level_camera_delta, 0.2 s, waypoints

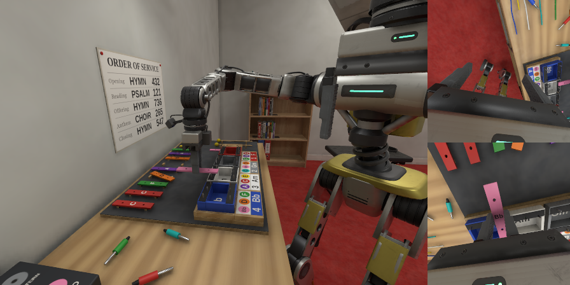R -57 241 540, 0 100 0, 18 0 98, 23. L 205 66 228, 0 100 0, -74 0 67, 110. Base. Camera 351, -1 29 96, 100 3 0

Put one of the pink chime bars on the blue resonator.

R525492454500500500478 L500500500 B500500500
